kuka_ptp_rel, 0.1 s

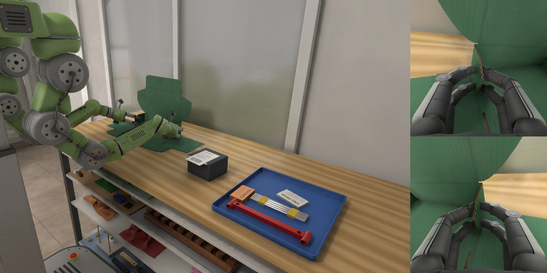R joints 5 -25 54 73 51 -54 75, 638 -141 44, 84 35 -42, 31 -94 -17, 0, tips 19 -4 146, 18 8 144, -18 10 143, -18 -3 145. L joints 6 -20 42 83 49 -56 79, 634 147 43, 85 -34 -41, -29 -94 17, 0, tips 18 4 146, 18 -9 145, -18 -11 144, -18 2 145. Torso joints 634. Base. Camera -317 -994 508, 77 53 -36, 58 -81 3

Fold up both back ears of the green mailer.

R: PTP_REL {A1 -0.15, A2 -0.04, A3 0.02, A4 -0.04, A5 -0.54, A6 0.34, A7 0.58}
L: PTP_REL {A1 -0.13, A2 -0.18, A3 0.09, A4 0.14, A5 -0.40, A6 0.19, A7 0.46}
L: GRIP(0.1)
